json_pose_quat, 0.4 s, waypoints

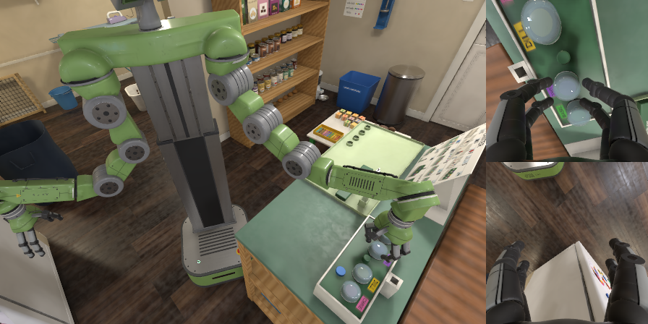R 189 -583 106, 0 0 -100, 100 -10 0, 126, tips 18 -74 147, 18 74 147, -18 74 147, -18 -74 147. L 548 549 127, 0 0 -100, -99 -17 0, 44, tips 19 30 146, 18 -30 146, -18 -30 146, -18 29 146. Base. Camera 801 99 853, -72 11 -69, 22 97 -8
{"right": {"position": [0.189, -0.583, 0.106], "rotation": [0.000, -0.741, -0.671, -0.001], "gripper": 0.126, "thumb": [0.018, -0.074, 0.147], "index": [0.018, 0.074, 0.147], "middle": [-0.018, 0.074, 0.147], "ring": [-0.018, -0.074, 0.147]}, "left": {"position": [0.548, 0.549, 0.127], "rotation": [0.002, -0.763, 0.646, 0.000], "gripper": 0.044, "thumb": [0.019, 0.030, 0.146], "index": [0.018, -0.030, 0.146], "middle": [-0.018, -0.030, 0.146], "ring": [-0.018, 0.029, 0.146]}, "base": [0.000, 0.000, 0.000]}

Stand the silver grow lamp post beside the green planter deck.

{"left": {"position": [0.547, 0.549, 0.152], "rotation": [-0.002, -0.701, 0.713, -0.001], "gripper": 0.036, "thumb": [0.019, 0.028, 0.146], "index": [0.018, -0.028, 0.146], "middle": [-0.018, -0.028, 0.146], "ring": [-0.018, 0.028, 0.146]}}
